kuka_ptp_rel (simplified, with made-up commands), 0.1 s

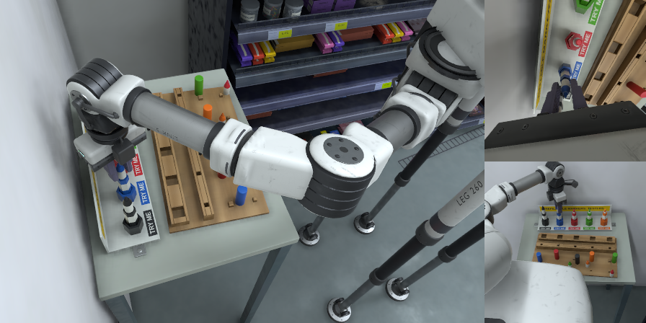R joints -35 104 95 80 76 87 16, 828 -55 115, 0 1 -100, -87 -49 0, 22. Torso joints 635. Base. Camera 787 392 776, -25 -52 -82, -95 28 11

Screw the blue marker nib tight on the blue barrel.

PTP_REL {A1 0.09, A2 0.11, A3 0.14, A4 0.08, A5 0.02, A6 -0.11, A7 -1.83}
GRIP(8.5)
